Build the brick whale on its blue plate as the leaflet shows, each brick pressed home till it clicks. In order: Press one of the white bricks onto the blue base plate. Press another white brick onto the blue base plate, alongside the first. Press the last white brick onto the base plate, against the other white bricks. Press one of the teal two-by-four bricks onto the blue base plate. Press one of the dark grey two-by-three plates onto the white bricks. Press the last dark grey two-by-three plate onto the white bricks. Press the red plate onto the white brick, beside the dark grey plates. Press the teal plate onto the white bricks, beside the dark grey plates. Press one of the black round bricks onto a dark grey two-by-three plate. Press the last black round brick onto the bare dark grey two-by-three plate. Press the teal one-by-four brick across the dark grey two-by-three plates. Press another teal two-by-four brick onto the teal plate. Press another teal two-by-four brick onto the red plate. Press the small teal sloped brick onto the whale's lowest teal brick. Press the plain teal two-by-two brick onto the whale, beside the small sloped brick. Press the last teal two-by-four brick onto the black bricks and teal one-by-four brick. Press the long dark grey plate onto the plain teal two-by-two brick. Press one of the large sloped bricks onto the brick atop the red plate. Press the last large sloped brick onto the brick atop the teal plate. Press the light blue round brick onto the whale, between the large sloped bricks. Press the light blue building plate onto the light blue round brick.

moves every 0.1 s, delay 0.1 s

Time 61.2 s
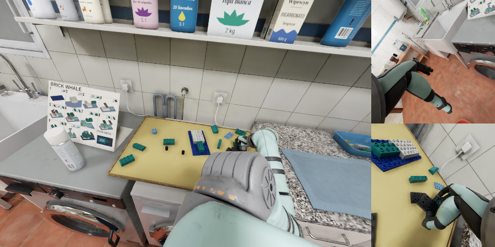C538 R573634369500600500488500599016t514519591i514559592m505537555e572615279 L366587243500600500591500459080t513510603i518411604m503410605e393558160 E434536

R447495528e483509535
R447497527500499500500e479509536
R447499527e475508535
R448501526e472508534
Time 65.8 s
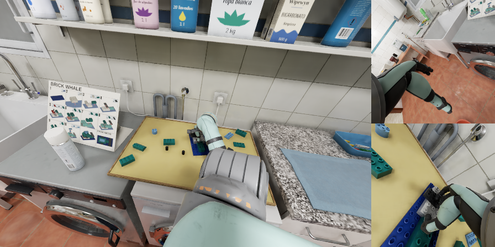C538 R522638389501600494490506599025t513513591i514565590m505537562e550623307 L366587243500600500591500459080t513510603i518411604m503410605e394558160 E434536

R501508498i500501503
Ri499501503
Ri499501504
hold
R501507499i499501505
R501504499
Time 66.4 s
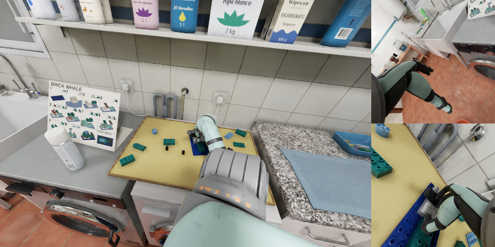C538 R522639389501600495490505599025t513513591i514566589m505537562e550624307 L366587243500600500591500459080t513510603i518411604m503410605e394559161 E434536

R501500500i499501505
R501496500i499501505
R501491500
R503483499499503500500
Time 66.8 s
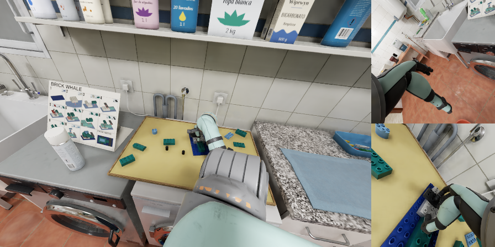C538 R522637389501600494490506599025t513513591i513565593m505537562e550623307 L366587243500600500591500459080t513510603i518411604m503410605e394558160 E434536

R506476498500508500500i500500498
R513481495501518500500i501499497
R520489492501528500500
R524494492501532500500
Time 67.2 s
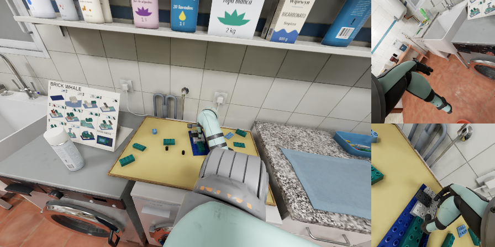C538 R525630388500600494504506600026t513513591i513566593m505537562e549623309 L366587243500600500591500459080t513510603i518411604m503410605e394558160 E434536

R524497492501533499500i500500499
R524498492500534499500
R524498492500534499500
R524499492501534499500
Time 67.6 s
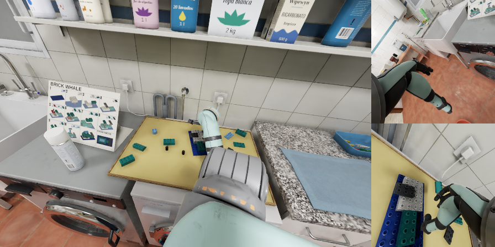C538 R535629385497600496551505586025t513513591i513566591m505537562e540626308 L366587243500600500591500459080t513510603i518411604m503410605e394558160 E434536

R524500492501534498500
R524501491500534498500
R524502491500533498500e478498510
R523502492500533498500e482496512
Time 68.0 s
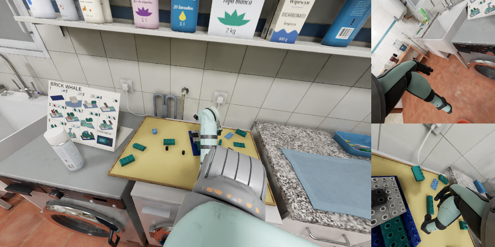C538 R546629382496600498586504550025t513513591i513566591m505537562e528628310 L366587243500600500591500459080t513510603i518411604m503410605e394558160 E434536

R523502493500534498500e478494515
R524503492500534498500e476491518
R524504492500534499500e478489519
R523504492500534498500e482486521
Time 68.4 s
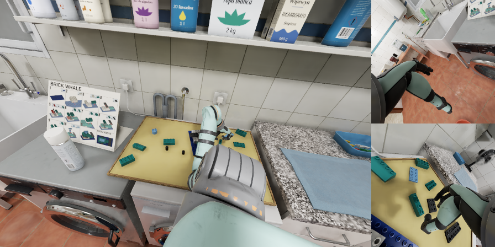C538 R556631378498600500600502502025t513513591i513566591m505537562e518625316 L366587243500600500591500459080t513510603i518411604m503410605e394558160 E434536

R523504492499533498500
R523505493499531499500
R520507494499528499500
R514510495500519498500
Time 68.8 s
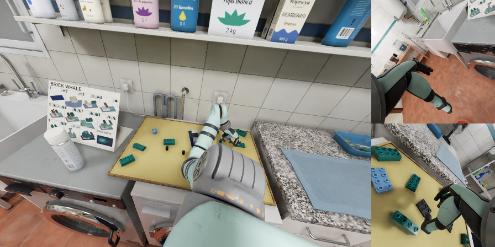C538 R566634375498600500589501454025t513513591i513566591m505537562e513618326 L366587243500600500591500459080t513510603i518411604m503410605e394558160 E434536

R507512496500510499500
R503508497
R501501499500501500500
R501499499
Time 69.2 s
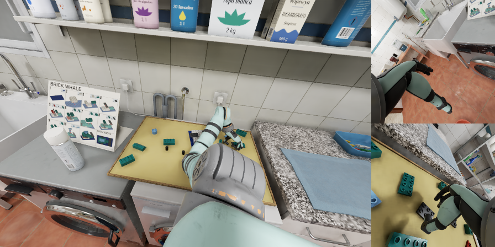C538 R569638374499600500578500438025t513513591i513566591m505537562e513616328 L366587243500600500591500459080t513510603i518411604m503410605e394558160 E434536

hold
R501501499
R501511500
R500521500501500499500
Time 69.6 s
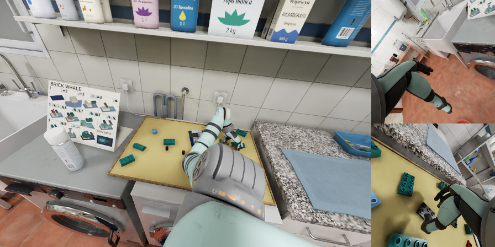C538 R570639374500600499578500438025t513513591i513566591m505537562e514616328 L366587243500600500591500459080t513510603i518411604m503410605e394558160 E434536

R500518499
R500509499
R500503499
hold
